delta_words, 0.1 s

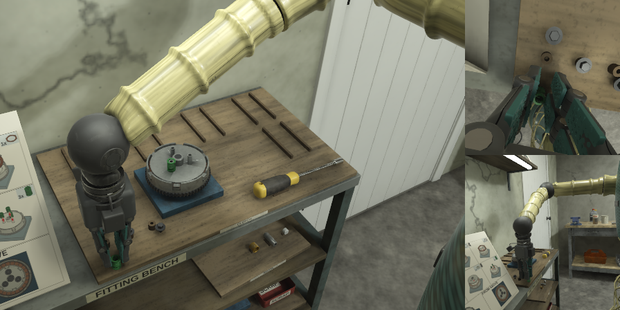R -162 701 561, -1 100 0, 91 0 42, 16. Base. Camera 747, 4 65 76, 100 -6 0

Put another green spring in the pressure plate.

R up 4 close 4 B500500500
